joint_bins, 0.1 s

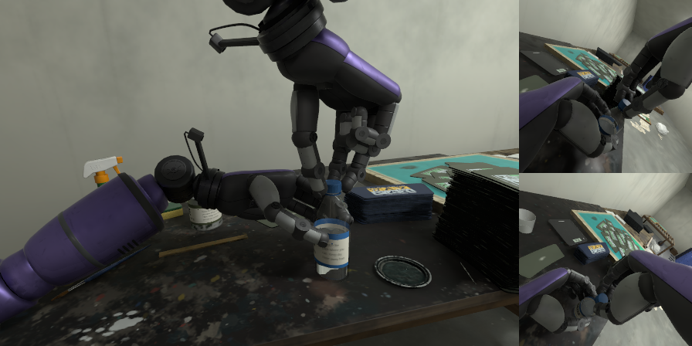R joints 101 6 -99 101 63 -99 119, 709 42 196, 0 0 -100, 90 -43 0, 22, tips 28 53 218, 42 100 220, 11 102 219, -17 72 100, -38 72 91. L joints 17 17 -15 105 70 -56 29, 709 48 101, -16 -91 -37, -98 17 0, 56, tips 27 -40 217, 36 -122 219, 7 -122 219, -22 -118 212, -48 -122 191. Torso joints 416. Camera 261 -113 338, 79 56 -26, 56 -82 -6

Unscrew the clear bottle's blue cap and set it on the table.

128 133 127 134 123 139 111 9 128 130 127 128 127 127 128 128 127 128 128 128 128 129 127 128 128 128 128 128 128 128 62 128 128 128 128 128 128 128 128 128 128 128 128 128 128 128 128
